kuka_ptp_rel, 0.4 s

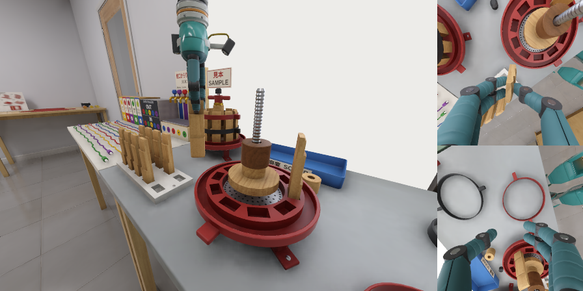R joints 100 63 -72 118 103 -90 -69, 387 -144 214, 0 0 -100, -82 57 0, 44, tips 0 -31 145, 12 30 146, -12 30 147. L joints 96 69 -70 98 -79 94 -98, 476 243 226, 0 1 -100, -86 -51 0, 5, tips 0 11 145, 12 -11 146, -12 -11 146. Torso joints 478. Base. Head 27 20. Camera 191 42 252, 84 43 -34, 45 -89 0

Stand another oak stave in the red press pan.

R: PTP_REL {A1 -0.15, A2 -0.13, A3 -0.12, A4 -0.13, A5 -0.07, A6 0.07, A7 -0.07}
R: GRIP(45.0)
L: PTP_REL {A1 6.30, A2 -18.08, A3 -4.86, A4 -19.79, A5 -1.03, A6 0.43, A7 39.23}
L: GRIP(0.0)
